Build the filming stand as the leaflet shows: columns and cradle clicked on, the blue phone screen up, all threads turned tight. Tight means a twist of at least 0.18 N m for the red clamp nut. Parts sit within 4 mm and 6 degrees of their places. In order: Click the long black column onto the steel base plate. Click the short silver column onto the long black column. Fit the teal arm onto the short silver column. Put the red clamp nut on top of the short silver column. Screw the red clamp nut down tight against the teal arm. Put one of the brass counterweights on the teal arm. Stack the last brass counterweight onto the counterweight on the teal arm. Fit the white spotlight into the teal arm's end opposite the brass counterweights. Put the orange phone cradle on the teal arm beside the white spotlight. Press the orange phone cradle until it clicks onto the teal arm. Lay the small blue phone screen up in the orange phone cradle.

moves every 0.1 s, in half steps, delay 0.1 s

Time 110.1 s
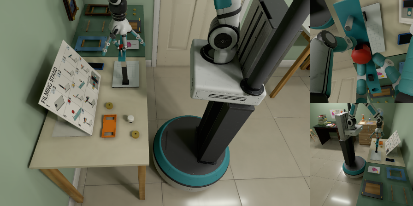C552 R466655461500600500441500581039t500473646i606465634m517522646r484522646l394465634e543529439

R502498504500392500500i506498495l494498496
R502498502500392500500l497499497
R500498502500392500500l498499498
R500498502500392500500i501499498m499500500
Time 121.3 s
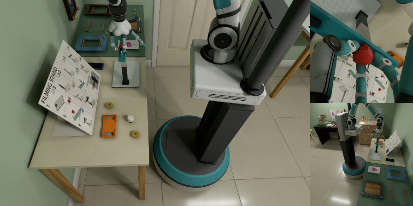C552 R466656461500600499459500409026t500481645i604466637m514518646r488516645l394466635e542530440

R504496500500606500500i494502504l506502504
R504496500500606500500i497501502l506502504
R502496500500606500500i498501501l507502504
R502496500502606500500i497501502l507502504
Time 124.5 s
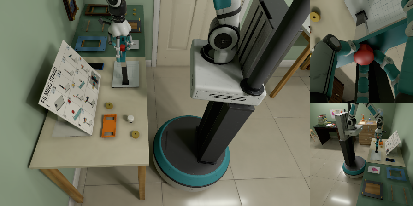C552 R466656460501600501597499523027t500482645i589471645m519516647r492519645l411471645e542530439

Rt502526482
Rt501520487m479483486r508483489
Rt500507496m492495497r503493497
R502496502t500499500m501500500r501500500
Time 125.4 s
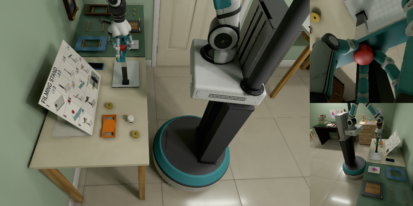C552 R466656460501600500597499523033t500479645i589471645m520518647r490522646l410471645e542530439

Rl498499499
R504494500i502499499r498501500l498499499
R504474500t500495501i511496493m500505500r495504501l491497494
R502448500500498500500t500491501i513496492m501508500r493506501l489497493
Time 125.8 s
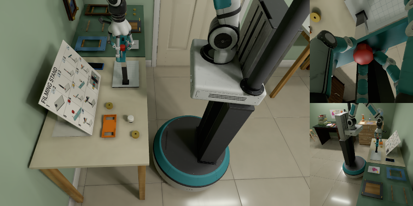C552 R466655460501600500597499523039t500474645i592470643m521521646r487523645l407469644e543529439

R494420496502492506500t500489501i513496492m503510500r491508501l489497493
R481408491503484512500t500491500i509497493m502507500l489497492
R460418479505468520500t500495500i508497493l492497493
R443442464510452527500i506498495l494498495
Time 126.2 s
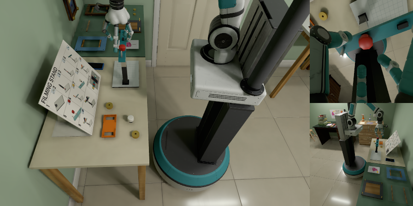C552 R461637458492600502593507535061t500462646i608465633m523531646r478531646l392465633e553526436

R437474450514442529500l496499496
R438500444514440529500r499500500
R448522441516440529500i501500499l496499496
R460538439516440529500
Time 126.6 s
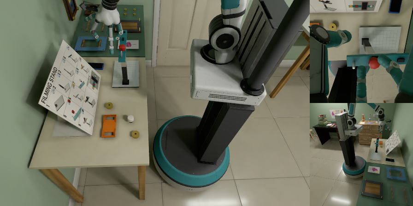C552 R447635446470595505567518572062t500461646i612463630m523531646r477531647l391465633e554525433

R472556436518440523500
R482568437521438515500
R490578441522436507500
R498582446522436503500
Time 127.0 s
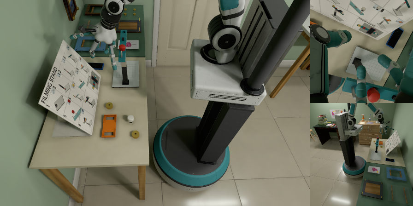C552 R442649432458591502525510596062t500461646i613463629m523531646r477531647l390465632e547527431

R507586451522438499500
R513588457522438495500
R514584465521440483500
R512580473520444471500
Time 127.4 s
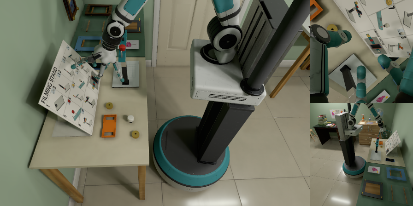C552 R443666423461592498485496599062t500461646i613463629m523531646r477531647l390465632e537531429

R513580477518444467500
R513582481514442467500
R513586485510440469500
R513590487508440473500
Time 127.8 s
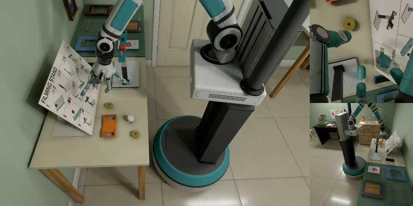C552 R446686418488599499439493579062t500461646i613463629m523531646r477531647l390465632e518544425

R509592491505452480500
R508588493503466486500
R506574498501482492500
R504554500
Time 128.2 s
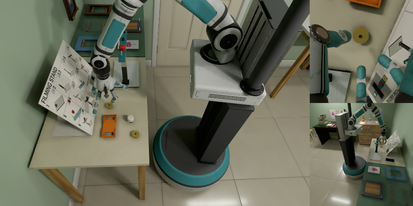C552 R448705416500600500420500560062t500461646i613463629m523531646r477531647l390465632e505558423

R502528502
hold
hold
R502498500500500500500
R502500500t500501500m499499500r501499500
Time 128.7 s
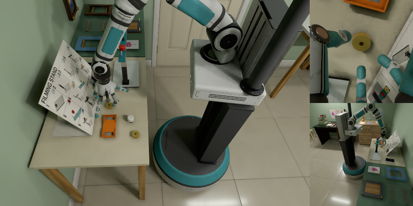C552 R448709416500600500420500560062t500461646i613463629m523531646r477531647l390465632e503561422

R502514502t500505500m497496500r503496500
R502530502
R502538502t500505500m497496500r503496500
R502532502t500505500m497496500r503496500
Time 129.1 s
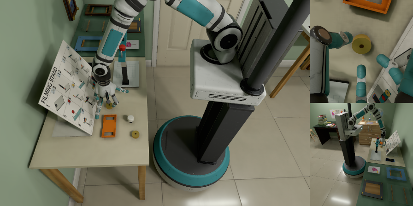C552 R448714416500600500420500560053t500466646i613463629m520528646r479528647l390465632e501565422

R502524502t500505500m497496500r503496500
R502516502t500505500m497496500r503496500
R502508502t500505500m497496500r503496500
Rt500505500m497496500r503496500
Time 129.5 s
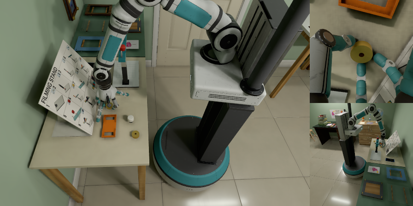C552 R448719416500600500420500560042t500472646i613463629m517523647r483523647l390465632e499568422

Rt500505500m497496500r503496500
Rt500505500m497496500r503496500
Rt500499500m497496500r501500500
Rt500505498i499500501m497497498r503496498l497499497
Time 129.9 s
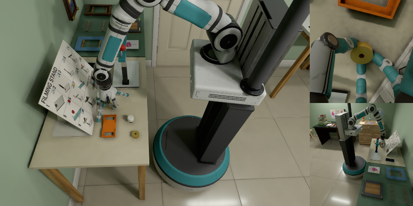C552 R448719416500600500420500560034t500476647i613463629m515520647r485521647l390465632e499568422

Rt500513493i496501504m494491494r507490494l500499500
Rt500521488i494502505m490487490r511485490l503501502
Rt500521488i494502505m489486491r512484490l505501504
Ri494502505m489486491l506502505
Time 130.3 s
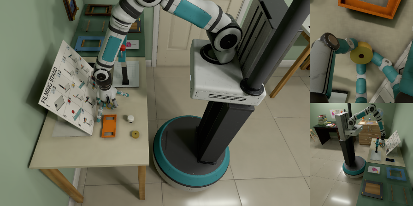C552 R448719416500600500420500560031t500478646i608465633m514519646r486520646l393465634e499568422

Ri494502505l506502505
Ri494502505l506502504
R502486502i494502504l503501502
R500464502i494502504l502501501
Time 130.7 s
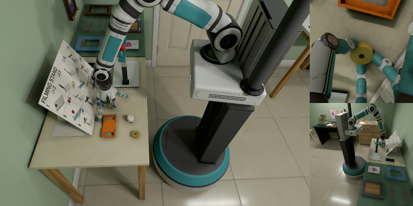C552 R448719416500600500420500560031t500478646i602467638m514519646r486520646l400467640e499567422

R496436502498498502500i495502503l504501502
R490412505498494506500i495502503
R485400509499490512500l505502503
R481398511499482518500i496501502l505502503
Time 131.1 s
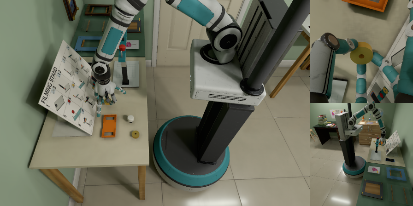C552 R446704417497600500418497557031t500478646i595469642m514519646r486520646l404469642e507555424

R481404513500478524500
R479410513502478528500
R481416515502480530500i497501501l502500501
R485422517504482530500
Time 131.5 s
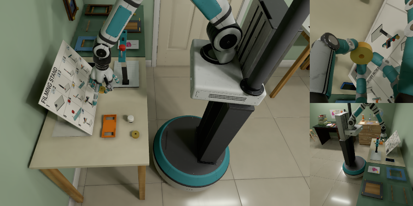C552 R442687419481598498412484546031t500478646i593470644m514519646r486520646l408470644e517545426

R489424521506482530500
R492418527508480526500
R496410532509480515500
R505408540512480499500
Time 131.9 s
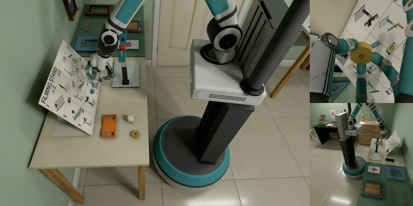C552 R438668424460592498412463530031t500478646i590471645m514518646r486520646l409470645e533533429

R515412543511478485500
R527422544510480475500
R539434544510480469500i499500501m488487491r510484490
R551442543508480469500
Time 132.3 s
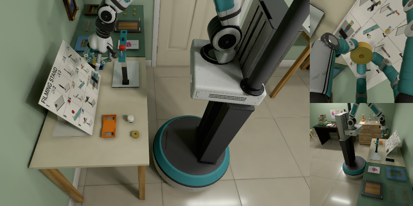C552 R442650433471596500405471513031t500478646i590471645m514518646r486520646l409470645e543529431

R561450544504480470500
R571458543502480468500
R577472539502484472500
R580488535501490480500
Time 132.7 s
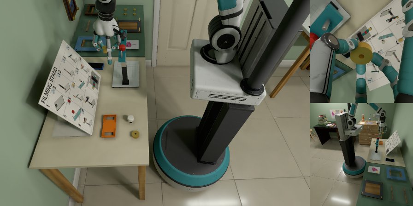C552 R454642440490599500401490499031t500478646i589471645m514519646r485519646l409470645e547527433

R568508526499494488500
R539524513500498494500
R514526505
R504514502
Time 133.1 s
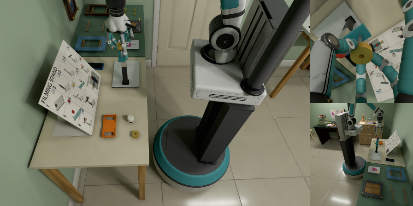C552 R467643446500600500400500494031t500478646i589471646m514519646r485519646l409470645e552526434

R504502502
Rt500519489r512485490
hold
hold
